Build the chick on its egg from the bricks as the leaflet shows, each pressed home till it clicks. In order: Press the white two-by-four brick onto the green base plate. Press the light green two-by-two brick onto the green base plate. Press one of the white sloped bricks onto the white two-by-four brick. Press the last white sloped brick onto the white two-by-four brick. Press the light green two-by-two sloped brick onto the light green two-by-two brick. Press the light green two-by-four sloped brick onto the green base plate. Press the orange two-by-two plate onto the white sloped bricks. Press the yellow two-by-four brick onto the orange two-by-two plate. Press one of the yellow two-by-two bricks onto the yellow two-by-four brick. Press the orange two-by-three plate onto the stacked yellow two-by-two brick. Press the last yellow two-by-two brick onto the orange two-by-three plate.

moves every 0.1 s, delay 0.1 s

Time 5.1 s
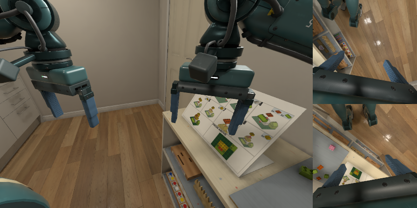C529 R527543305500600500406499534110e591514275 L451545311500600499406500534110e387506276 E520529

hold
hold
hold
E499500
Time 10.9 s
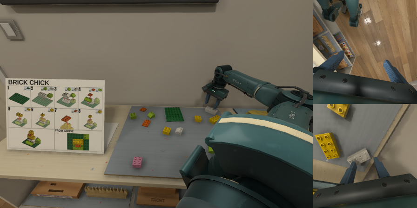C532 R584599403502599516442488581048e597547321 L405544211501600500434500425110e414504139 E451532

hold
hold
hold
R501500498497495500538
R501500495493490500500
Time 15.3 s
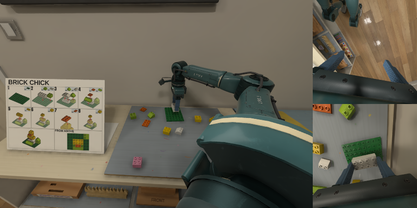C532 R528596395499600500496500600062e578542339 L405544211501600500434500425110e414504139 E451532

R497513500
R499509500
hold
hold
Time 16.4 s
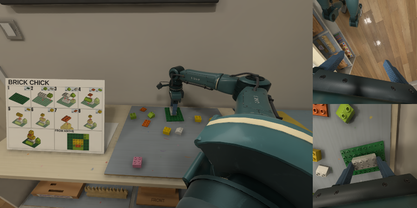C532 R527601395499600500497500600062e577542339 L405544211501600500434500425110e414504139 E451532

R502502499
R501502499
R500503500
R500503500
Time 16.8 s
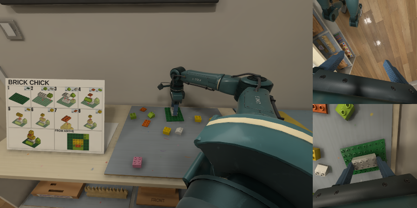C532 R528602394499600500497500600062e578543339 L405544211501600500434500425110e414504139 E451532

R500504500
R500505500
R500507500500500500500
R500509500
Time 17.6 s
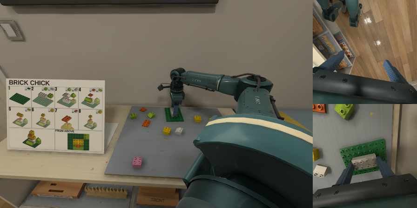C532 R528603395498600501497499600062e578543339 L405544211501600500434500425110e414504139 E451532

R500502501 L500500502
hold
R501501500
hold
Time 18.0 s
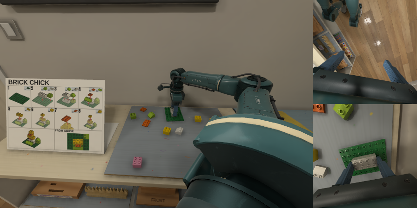C532 R528603395499600501497499600062e578543339 L405544211501600500434500425110e414504138 E451532

hold
hold
R500501499500500500514
hold
R500500500
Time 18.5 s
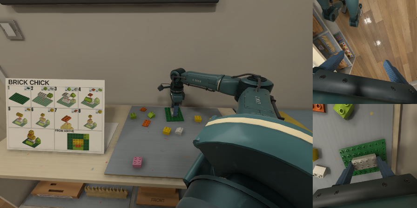C532 R528603394498600501497499600063e579543339 L405544211501600500434500425110e414504139 E451532

hold
hold
R500500500
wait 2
R500494500
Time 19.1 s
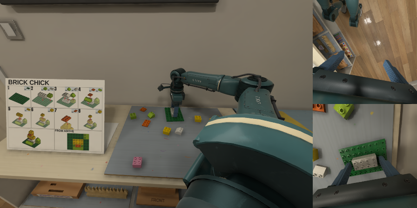C532 R528603394498600501497499600076e579543339 L405544211501600500434500425110e414504139 E451532

R500486500500500500477
R497479500
R491477499500502500500
R478483498499511499500
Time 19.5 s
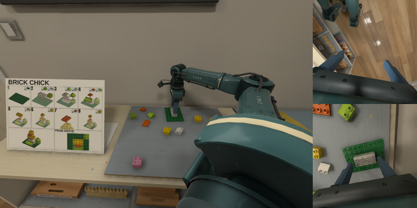C532 R527597394498600501497499600062e579542339 L405544211501600500434500425110e414504139 E451532

R464492496499522499500
R452499495499531499500
R445502494500537499500
R441503493500539500500
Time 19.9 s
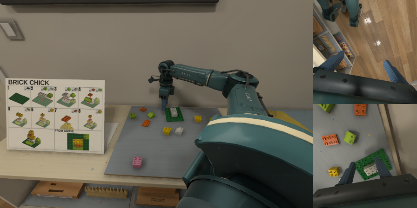C532 R511594393499600500531500595053e570542343 L405544211501600500434500425110e414504139 E451532

R440503493500539500500e457496514
R441503493500540500500
R441502494500539500500
R448504494500533500500
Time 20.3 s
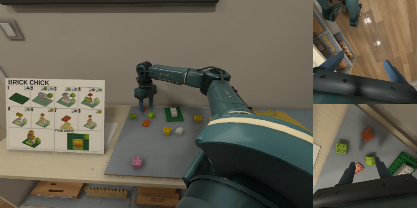C532 R486595390500600500578500563053e552540350 L405544211501600500434500425110e414504139 E451532

R456506495500526500500
R469510497500515500500
R481513498
R492512499
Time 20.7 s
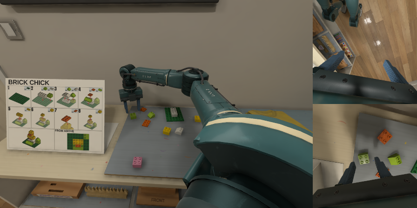C532 R469598388500600499593500536053e535541352 L405544211501600500434500425110e414504139 E451532

R498508500
R500504500
R501502500
hold
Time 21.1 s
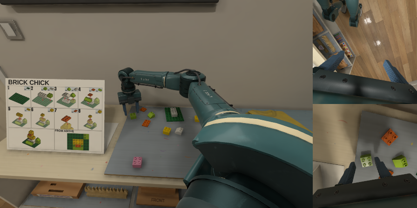C532 R468601388500600500593500536053e533543352 L405544211501600500434500425110e414504139 E451532

hold
R496499495499500504494
R492498490497500508500
R490497487496500511500
R489497486495500511500
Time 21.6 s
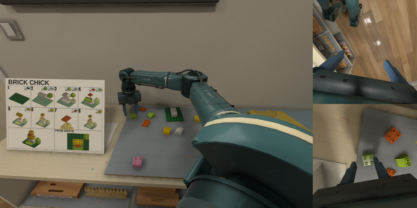C532 R466601386494600498593506536047e535543352 L405544211501600500434500425110e414504139 E451532

R491497488496500509500
R494498492497500506500
hold
R499500499
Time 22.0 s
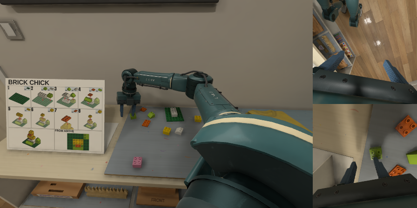C532 R463600381482598493591520535047e539544352 L405544211501600500434500425110e414504139 E451532

hold
hold
R505500504502500497506
R510500509503500493500
R513500514504501489500
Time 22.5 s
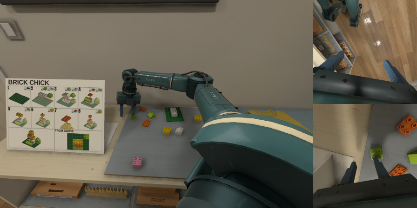C532 R463600382483598493592519535052e539544352 L405544211501600500434500425110e414504139 E451532

R514500515505501488500
R512500511504501490500
R507499507502501494500
R503500504501500497500
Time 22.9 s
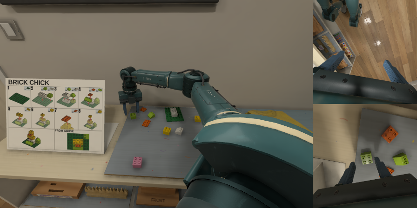C532 R469600387497600499594503535053e536543352 L405544211501600500434500425110e414504139 E451532

hold
hold
hold
R500503499
R500506498500501500500
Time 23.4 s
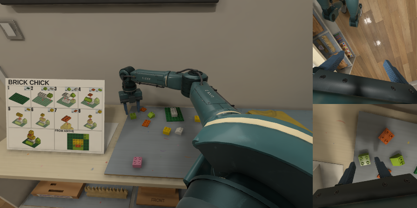C532 R469600388500600500594500535053e535542352 L405544211501600500434500425110e414504139 E451532

R500509499
R500510500500500500460
R500509500500500500460
R500508500500500500460
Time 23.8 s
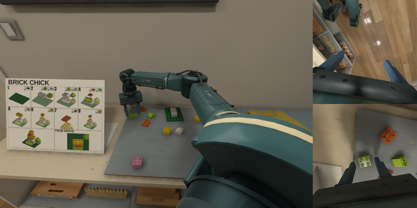C532 R469603387500600500594500534051e535544352 L405544211501600500434500425110e414504139 E451532

R500505500500500500460
R500502500500500500467
hold
hold
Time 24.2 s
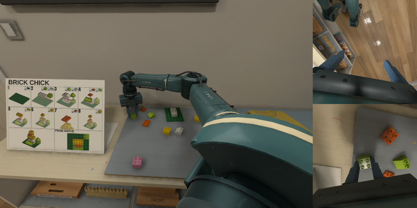C532 R469605388500600500594500534031e535544352 L405544211501600500434500425110e414504139 E451532

R500494500
R501487500
R505480499
R513478499500501500500
R529482498500504500500e529490498
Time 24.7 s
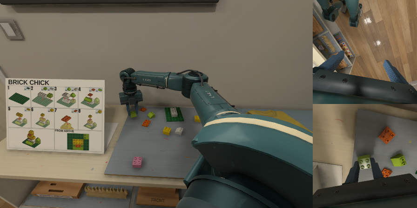C532 R470600387500600500594500534031e536543352 L405544211501600500434500425110e414504139 E451532

R545488498500506500500
R557493497500508500500
R563494496499509500500
R565495495499510500500
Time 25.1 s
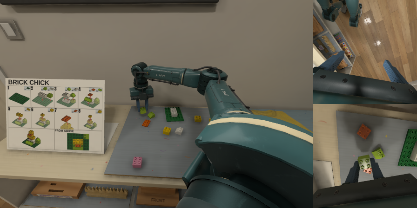C532 R487594386500600501596500527031e552540350 L405544211501600500434500425110e414504139 E451532

R565494496500510500500
R565494496500509499500
R563495496500509499500
R557497497500508499500
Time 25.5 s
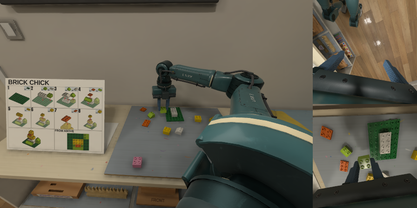C532 R514592384500600501599500513031e575542341 L405544211501600500434500425110e414504139 E451532

R548500497500506500500
R532507498499503500500
R517513499
R507513500
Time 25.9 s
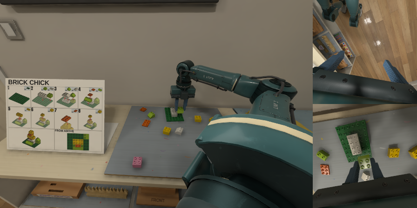C532 R534592383500600501600500504031e588543331 L405544211501600500434500425110e414504139 E451532

R502509500
R500505500
hold
R500500500
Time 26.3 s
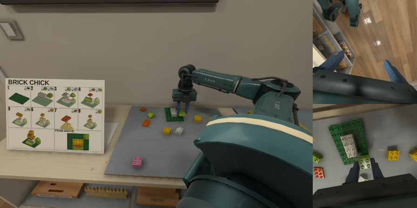C532 R536596383500600500600500504031e589543330 L405544211501600500434500425110e414504139 E451532

hold
R500500500
R500503498
R500506497
R499509498
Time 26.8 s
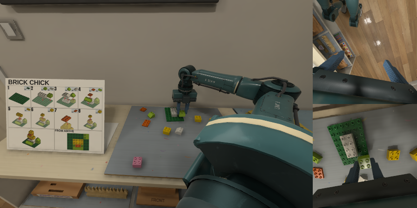C532 R536597382500600500600500504031e589543330 L405544211501600500434500425110e414504139 E451532

R499510499
R500507500
R500503500
hold
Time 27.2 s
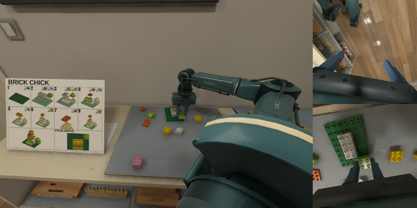C532 R536600382500600500600500504031e589543330 L405544211501600500434500425110e414504139 E451532

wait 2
R500502500
R499503501
R499504501
R500503501
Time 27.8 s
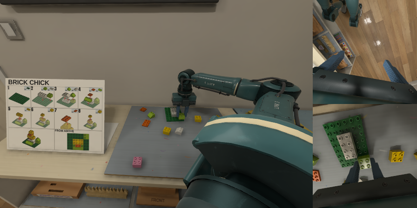C532 R536601382500600500600500504031e589543330 L405544211501600500434500425110e414504139 E451532

R500503500
R500503500
R500504500
R500505500
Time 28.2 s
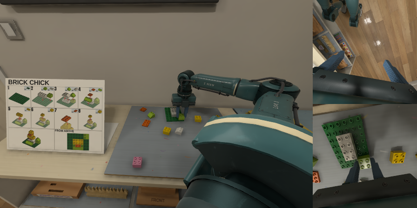C532 R536602382500600500600500504031e589543330 L405544211501600500434500425110e414504139 E451532

R500507500
R500509500
R500509500
R500510500
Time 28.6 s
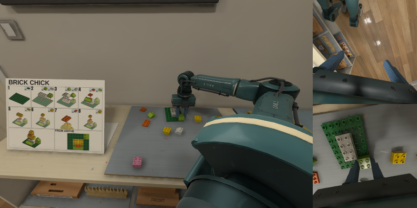C532 R536603383500600500600500504031e589543330 L405544211501600500434500425110e414504139 E451532

R500511500
R500501500
hold
hold
